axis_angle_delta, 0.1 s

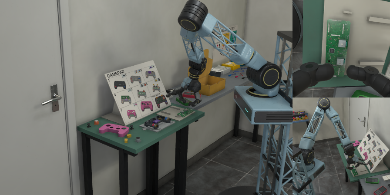R 410 -296 869, 18 -12 -98, 80 -56 21, 18, tips 0 -23 158, 30 124 157, 0 19 160, -30 121 160. Camera 719 1862 1683, -3 -94 -34, -100 3 1

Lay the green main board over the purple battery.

position: -0.4 -0.7 -0.8; rotation: -0.27 0.15 -0.95 2.5; gripper: 2.0; thumb: 0.0 0.0 0.0; index: 0.0 0.1 -0.1; middle: 0.0 0.1 0.1; ring: 0.0 0.4 -0.4
